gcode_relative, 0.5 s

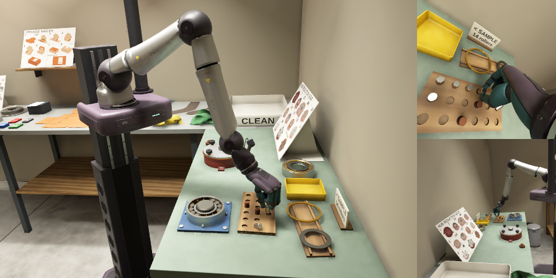R 558 236 895, 0 0 -100, 90 43 0, 5, tips 15 31 125, 16 59 126, 7 43 74, -10 41 66, -21 39 59. Base. Camera 1113 -409 1461, -74 56 -37, 62 78 -6

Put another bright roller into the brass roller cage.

G91 G1 X-51.5 Y-97.7 Z30.0 A0.4 B-0.2 C11.8 S0.0
M100 (thumb) 0.2 8.0 -2.9
M100 (index) 1.3 -6.6 -2.6
M100 (middle) 0.0 0.1 -4.4
M100 (ring) 0.1 -0.1 -4.9
M100 (little) 0.3 0.1 -3.8
